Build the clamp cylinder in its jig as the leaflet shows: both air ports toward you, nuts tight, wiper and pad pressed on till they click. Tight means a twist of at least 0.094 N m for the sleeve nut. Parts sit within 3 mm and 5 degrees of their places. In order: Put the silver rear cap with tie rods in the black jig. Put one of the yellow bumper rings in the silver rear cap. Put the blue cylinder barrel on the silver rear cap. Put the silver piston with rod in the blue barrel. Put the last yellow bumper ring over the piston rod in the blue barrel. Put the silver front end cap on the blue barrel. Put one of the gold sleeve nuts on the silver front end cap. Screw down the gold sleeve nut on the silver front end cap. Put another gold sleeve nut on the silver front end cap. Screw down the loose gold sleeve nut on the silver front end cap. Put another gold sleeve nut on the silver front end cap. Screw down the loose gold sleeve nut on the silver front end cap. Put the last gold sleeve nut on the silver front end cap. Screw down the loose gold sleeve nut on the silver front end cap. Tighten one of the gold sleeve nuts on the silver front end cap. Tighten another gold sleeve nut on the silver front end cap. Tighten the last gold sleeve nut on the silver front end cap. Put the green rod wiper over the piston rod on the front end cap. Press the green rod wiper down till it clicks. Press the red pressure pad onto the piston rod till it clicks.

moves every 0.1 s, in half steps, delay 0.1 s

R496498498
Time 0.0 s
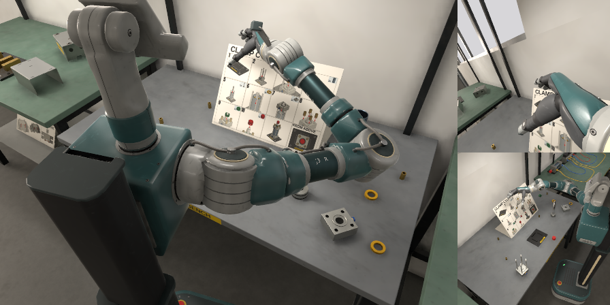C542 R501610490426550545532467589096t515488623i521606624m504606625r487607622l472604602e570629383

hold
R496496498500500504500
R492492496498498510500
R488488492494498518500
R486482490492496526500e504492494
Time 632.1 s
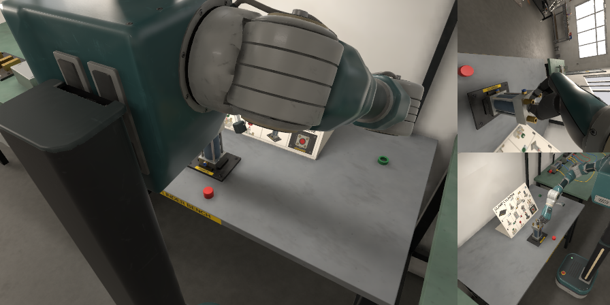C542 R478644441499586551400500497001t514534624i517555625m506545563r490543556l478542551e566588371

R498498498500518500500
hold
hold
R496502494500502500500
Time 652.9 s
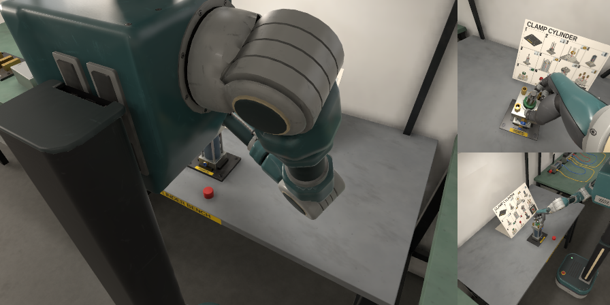C542 R478644448467591524559499581022t515521625i515573625m506544572r490541563l479540557e532620354

hold
Rm500500501r500500502
hold
Rt500503500i499498500
Rt500506500i499496500
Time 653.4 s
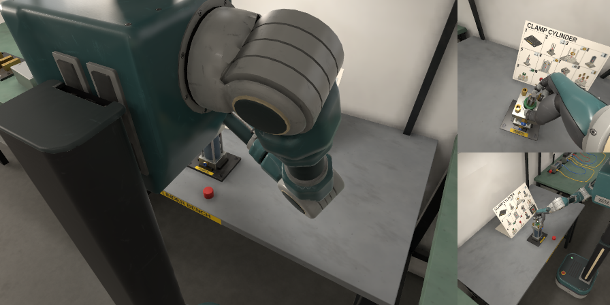C542 R478644448467591525559499581022t515521625i515573625m506544574r490541566l479540559e532620355

Ri500496500
Ri500495500
Rt501506499i501494499m500500499r500500499
Rt500501500i500498500m499500500r500499500
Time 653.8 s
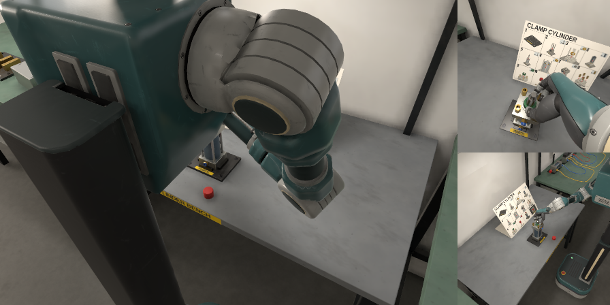C542 R478644448468591525559499581012t515528624i515567625m506544574r490541566l479540559e532620355

Rt500499500
R498502498m500500501
R498504498
R498508500
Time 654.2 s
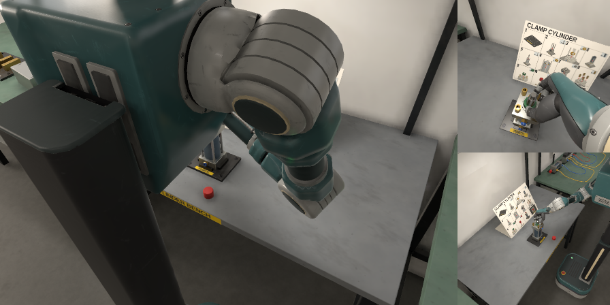C542 R478644448468591525559499581013t515527624i515567625m506543574r490540566l479540559e532620354

R498508500
R498508500
R498508498i500499500
R498506498498500500500
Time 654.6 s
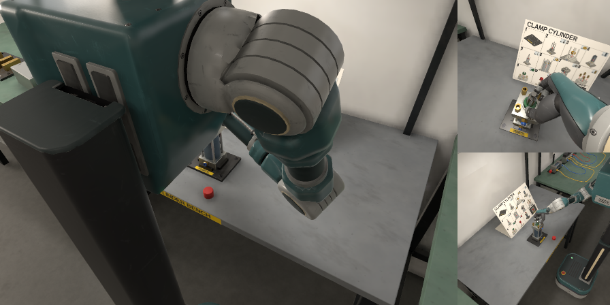C542 R478645448467591525559499581014t516526624i515568625m506543575r490540566l479540559e532620354

Rt499501500
hold
Ri500498500
Rt498502500
R496500500t498496500i500504500
R496496500t498494499i499506499
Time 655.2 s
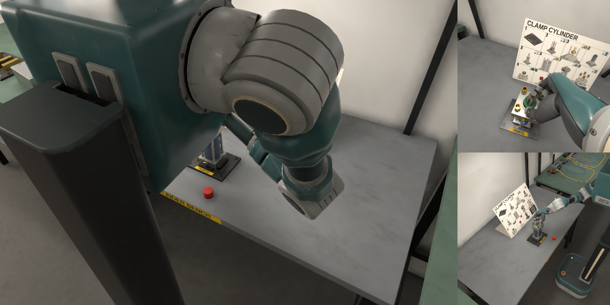C542 R478645448467591524559500581016t515525625i515568626m506543575r490540566l479540559e532620354

R496492500t499494499i500507499
Rt500497500i500503500
R498498498
R498504498t501501500
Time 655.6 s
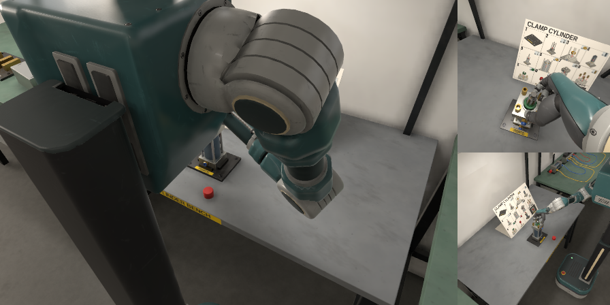C542 R478645448467591524559500581025t514519624i515575625m506544575r490540566l479540559e532620354

R498508498t501501500i500499500
R498510500
R498508500
hold
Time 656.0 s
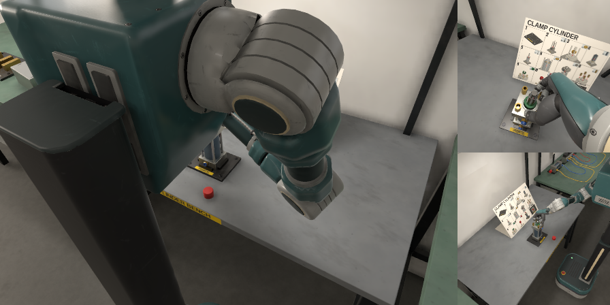C542 R478646448467592524559500581024t515520624i515574625m506544575r490540566l479540559e532621354

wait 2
Rt500505500i500495500
hold
Ri500495500
Rt500504500i500495500
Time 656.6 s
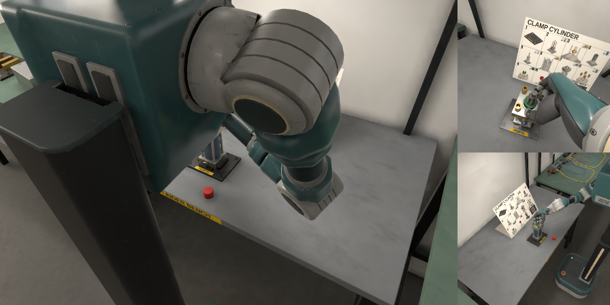C542 R478646448467591524559500581018t515524624i515570625m506544575r490540566l479540559e532621354

Rt500499500i500495500
Rt500502499i500497499
Rt501509498i501491498m500500498r500501498l500500499
Rt502516496i502486496m500500497r500500497l500500497
Rt501518496i502484495m500500497r500500497l501500497
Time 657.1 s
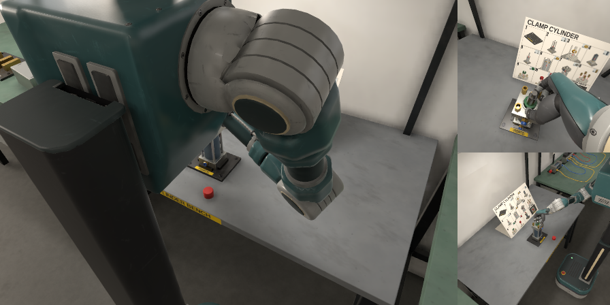C542 R478646448467592524559500581015t515525624i515567625m506544573r490540565l478540558e532621354

Ri502484495m500500497r500500497
Rm500500497r500500497l501501498
Rm500500497r500500497l500500498
Rm500500497r500500497l500500498
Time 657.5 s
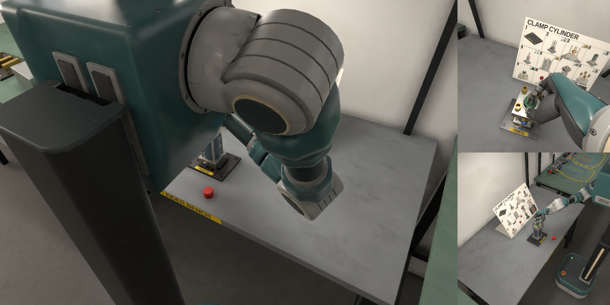C542 R478646448467591524559500581014t514526624i515567625m506544570r490540561l479540555e532621354

R498498498m500500497r500500497l500500498
R498496498
R498494500m500500497r500501498l500501498
hold
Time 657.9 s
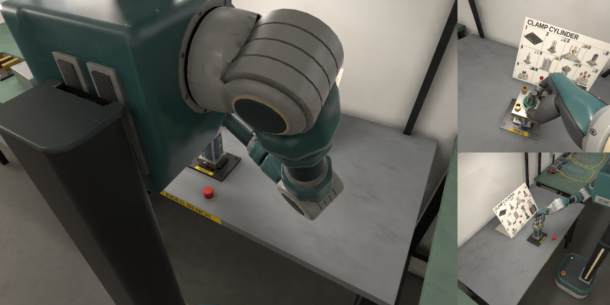C542 R478646448467592524559500581014t514526624i515567625m507544566r491540558l479540552e532621354

hold
Rt503517495i503484495m500501498r499501499l500501499
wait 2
Rt501509498i501492498
Rt499500500i499500500m500499501r501500500
Rt500499500i500501500
Rt500499500i500501500
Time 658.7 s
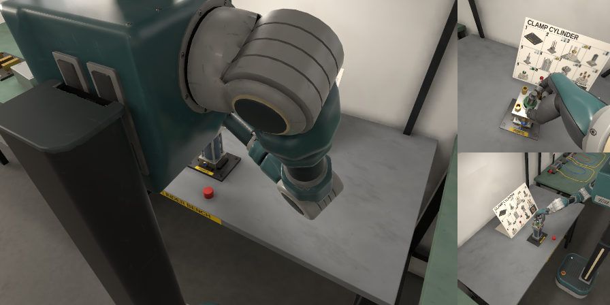C542 R478646448467591524559500581017t513524624i515568625m507544563r490541557l478542551e532621354

Rt501498500i501502500
Ri500503500
Rt501495500i500506500m500500504r499500503l500498503
Rm500500506r499499504l500499503
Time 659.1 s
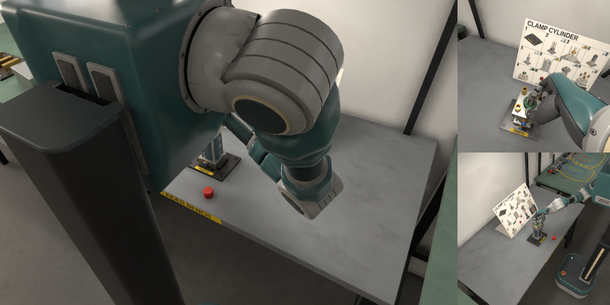C542 R478645448467591524559500581020t514522624i515571625m507544564r491541557l478542551e532620354

Rm500499507l500498506
Rm500500506r500499505l501499504
R498496498l500500503
R498486498m500501502r500500504l500500502
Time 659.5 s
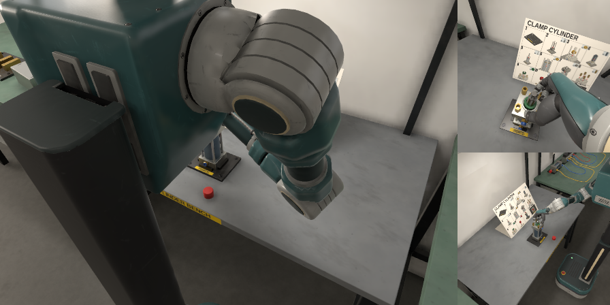C542 R478645448467591524559500581025t515519624i515575625m507543573r490540563l478540557e532620354

R498470498m500500501r500500502
R498454496r500500502e506492514
R498444486502500502500l501500501e510494508
R498440472506502506500e514500492
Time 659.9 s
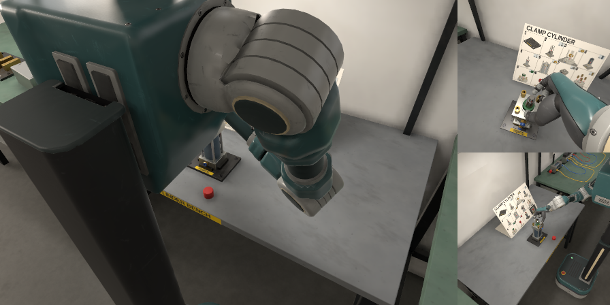C542 R478637447467591524559500581026t515518624i515575625m507543574r490540566l478539559e533619356

R501454448508502512500
R503476426512502516500
R505508410516502518500
R504538402518504520500
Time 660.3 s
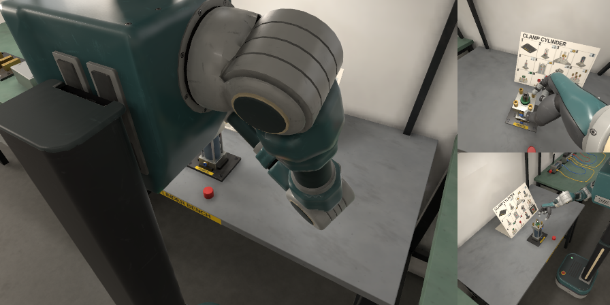C542 R479631437460586531560500580026t515518624i515575625m507543574r490540566l479539559e535621349

R502564406516504520500e534502361
R501582416514502520500e530492368
R501594432512502516500e520486386
R499604442510502512500e506488404
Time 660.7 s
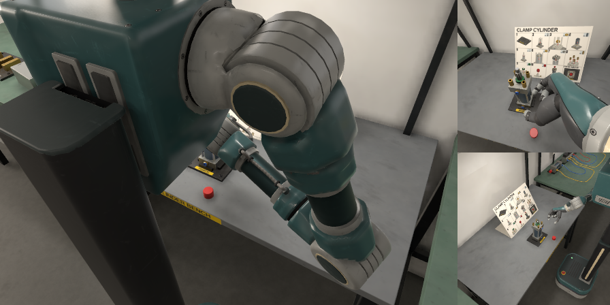C542 R480646418449575541562500578026t515518624i515575625m507543574r490540566l479539559e543622316

R497608454508502510500e493490428
R499612466506500508500e483496446
R498604478504500504500e475500464
R498594484502500502500e470504480
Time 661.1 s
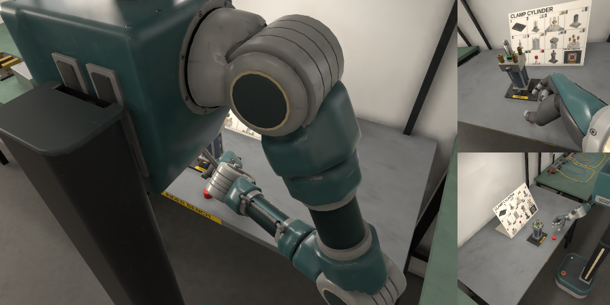C542 R480668411445571545563500578026t515518624i515575625m507543574r490540566l479539559e540621305

R498572492e474506490
R498550496e480506494
R500528500e488504498
R500512500e496502498
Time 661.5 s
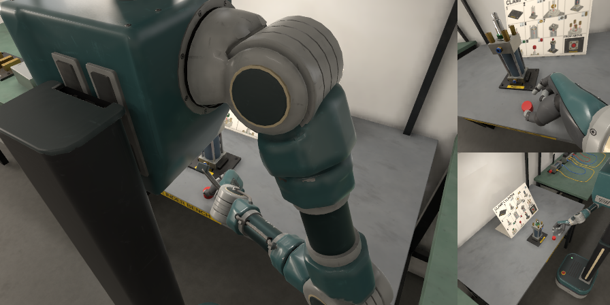C542 R480679410444570545563500578026t515518624i515575625m507543574r490540566l479539559e536622304

Re500500498
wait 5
R498500502
hold
hold
hold
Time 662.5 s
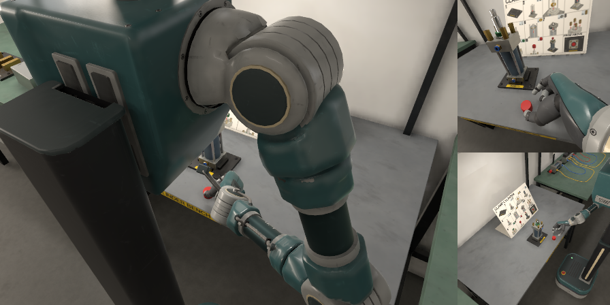C542 R480679410445570545563500578026t515518624i515575625m507543574r490540566l479539559e535622304

R494506504502500500500t500498500i500502500
R490514506
R486526510
R484534512
R484536512e476510516
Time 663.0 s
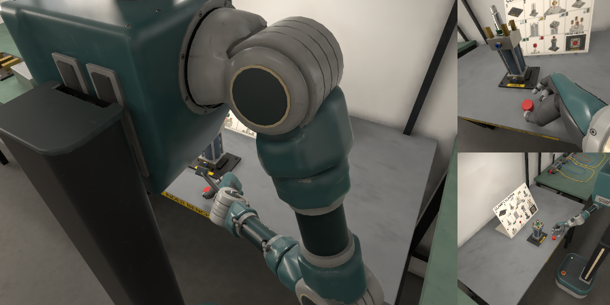C542 R479682411445570545563499578028t514517624i515577625m507543574r490540566l479539559e532623304

R486532510
R490522508
R492512504
R496504502
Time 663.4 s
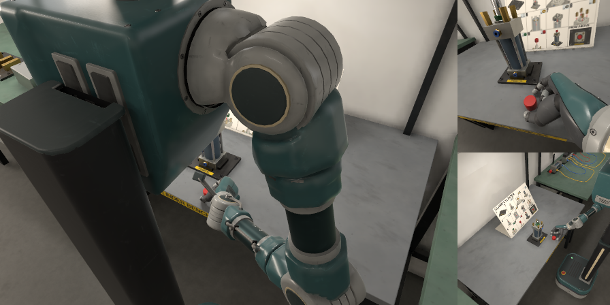C542 R476688413445570545563499578028t514517624i515577625m507543574r490540566l479539559e528625307

hold
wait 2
Rt500503500i500497500
Rt500506500i500495500
Ri500495500
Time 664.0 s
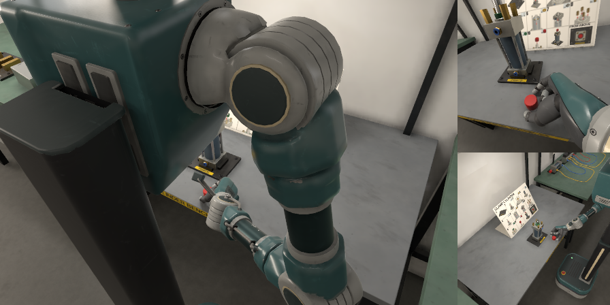C542 R476689413445570545563499578026t515518624i515575625m507543574r490540566l479539559e527625307

Rt500504500i500495500
Rt500504500i500495500
Rt500504500i500495500
Rt500504500i500495500
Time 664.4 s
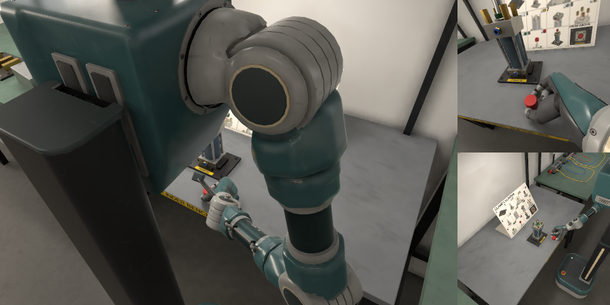C542 R476689413445570545563499578017t515524624i515569626m507543574r490540566l479539559e527625307

Rt501503499i501496499
Rt501512497i502488496m500500498r500501498l500500498
Rt502520494i503480493m500500497r500500497
Rt502522493i503479493m500500497r500500497l501500497
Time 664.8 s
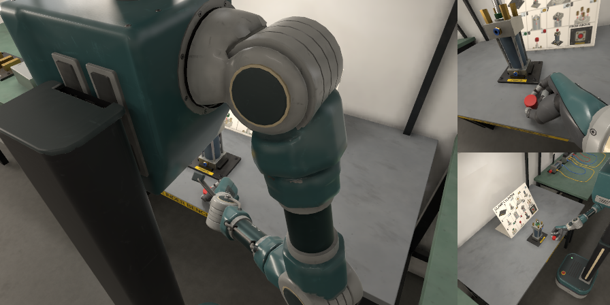C542 R476689413445570545563499578015t515525624i516567625m507543573r490540565l479540558e527625307

Rt502522493m500500497r500500497
Rm500500497r500500497l501500498
R498494500t502521494m500500497r500500497l500500498
R498486500m500500497r500500497l500500498
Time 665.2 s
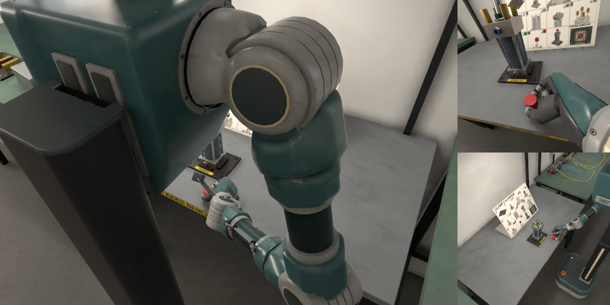C542 R476689413445570545563499578013t515527624i516567625m507543568r490540561l479540555e527625307

R498470500
R498456500m500500497r500501497l500501498
R498454500
R498464500e520494500
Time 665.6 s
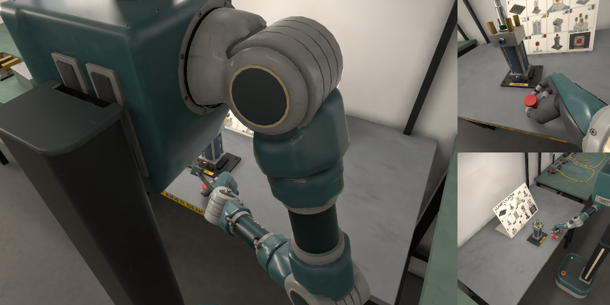C542 R476681413445570546563499578014t515526624i516567625m507544565r490541558l479540552e530624306

R498480502t503521494m500501498r499501499l500501499
R498492502
R498500500500500502500
Rm500501500r500501499
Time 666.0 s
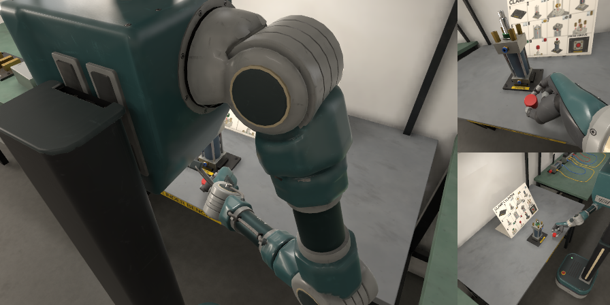C542 R476678413445570545563499578014t515526624i516567625m507544563r490541557l478541552e532624307

hold
R498494502
R498482502
R500462504500502498500
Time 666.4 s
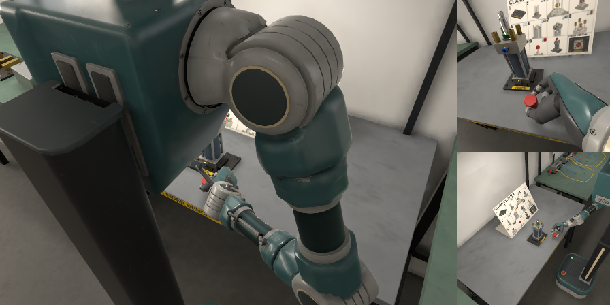C542 R476678413444569545563500578014t515526624i516567625m507545563r490542556l478542551e532624307

R500440506
R498416510500504500500e524496508
R498398516500504500500e524498518
R500388526498506500500e512502528
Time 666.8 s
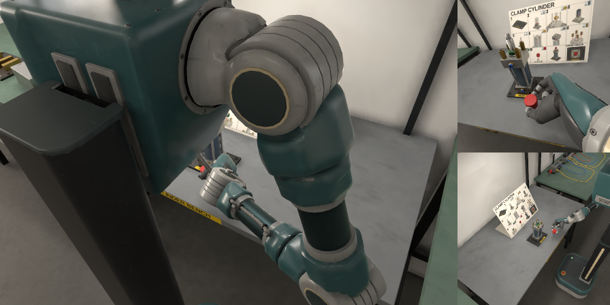C542 R476664415445569547565500576014t515526624i516567625m507545563r490542556l478542551e535623307

R499388536498510500500e493508538
R499394550498514500500e477514554
R499402562498518500500e463518569
R501414576498522500500e449520583
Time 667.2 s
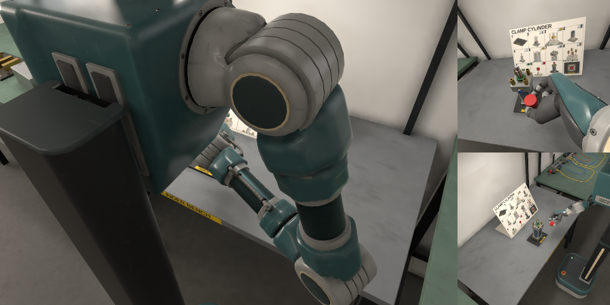C542 R477642423449570550570501571014t515526624i516567625m507545563r490542556l478542551e534624315

R503430586498524500500e437516591
R503452588498526500500e437508589
R501472582498524500500e443500579
R501490564498520500500e455498559
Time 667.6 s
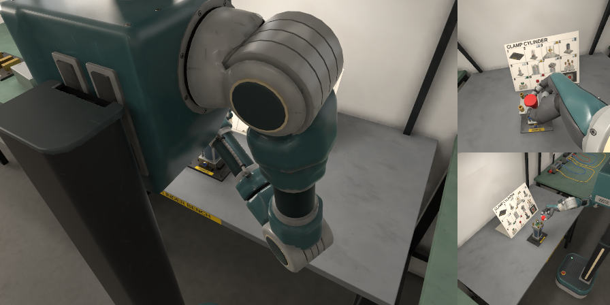C542 R478630440457571556581502558014t515526624i516567625m507545563r490542556l478542551e523627332

R501500544500514498500e469498540
R500504524500508498500
hold
hold
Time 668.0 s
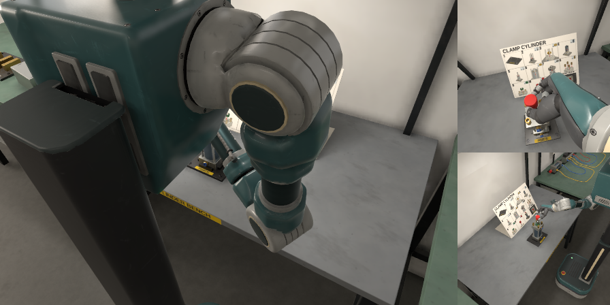C542 R478630448463571559586502551014t515526624i516567625m507545563r490542556l478542551e516627341

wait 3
R498500498
hold
R498500498
R498500498
hold
hold
R498502498
R498506498
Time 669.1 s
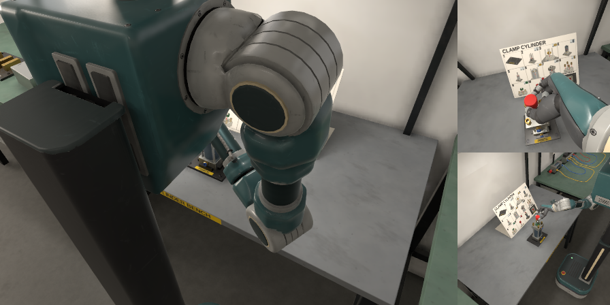C542 R478630448463571559586502551014t515526624i516567625m507545563r490542556l478542551e516627341

R500510498
R500514498
R500516498
R498514498
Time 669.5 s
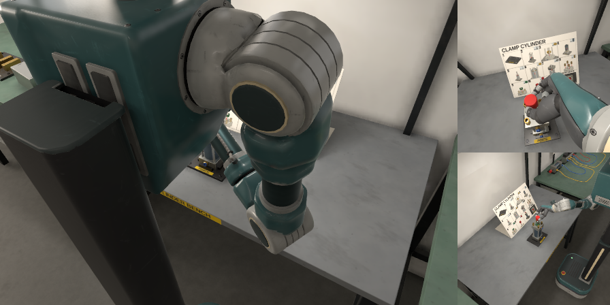C542 R479632448463571559586502551014t515526624i516567625m507545563r490542556l478542551e516627340

R498510498
R498508498
hold
hold
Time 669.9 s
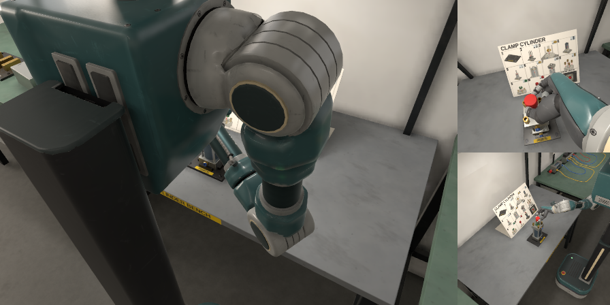C542 R479634448463571559586502551014t516526624i516566625m507545563r490542556l478542551e516627339

hold
Rt504530488i504471488r500501500
Rt504532487i504469487
Rt505533486i504468486l500500499
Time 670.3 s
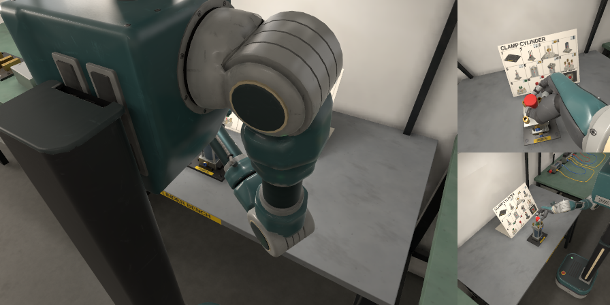C542 R479634448463571559586502551014t516526624i517566625m507545563r490542556l478542551e516627339

Rt505533487
R500502500
R498506500
R498510498
